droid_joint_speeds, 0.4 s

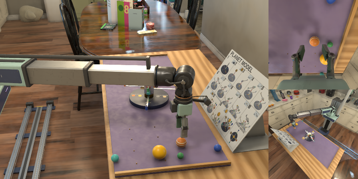R joints 23 94 236 237 0 -94 -23, 910 -357 86, 0 1 -100, 0 -100 -1, 56. Torso joints 612. Camera 594 -1371 819, 12 88 -47, 99 -14 -2

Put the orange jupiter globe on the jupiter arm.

[0.00, -0.03, -0.001, -0.001, 0.00, 0.03, 0.00, 0.42, 0.000]
